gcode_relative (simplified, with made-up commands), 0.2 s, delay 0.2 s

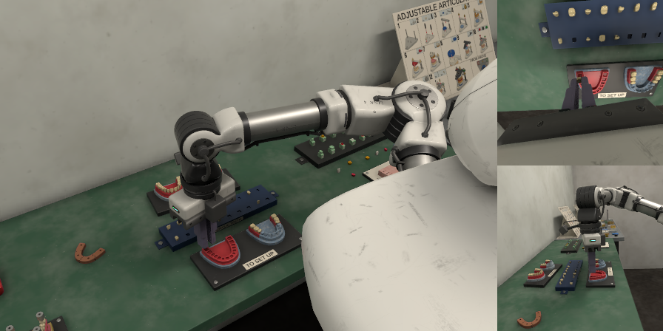R 597 194 57, 0 0 -100, 38 -92 0, 7. Base. Camera -19 338 689, 75 -28 -60, -36 -93 -1

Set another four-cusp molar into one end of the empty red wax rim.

G91 G1 X0.3 Y0.1 Z-0.3 A0.0 B0.2 C-0.1 S0.4
